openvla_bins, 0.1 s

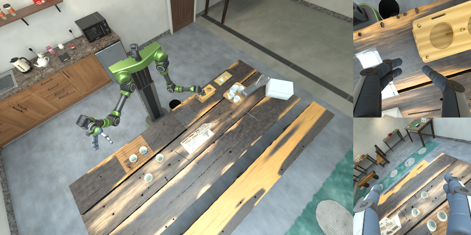R -541 205 1089, 39 92 8, -89 36 30, 126, tips 0 -75 146, 12 74 147, -12 74 147. L 322 -290 2012, 2 34 94, 96 -28 8, 42, tips 0 30 146, 12 -29 147, -12 -29 147. Base. Camera 1850, -6 -46 -89

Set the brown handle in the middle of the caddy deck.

128 128 128 128 128 128 255 128 128 128 128 128 128 128 128 128 113 144 120 128 133 141 85 128 128 128 128 128 128 128 128 128 128 128 128
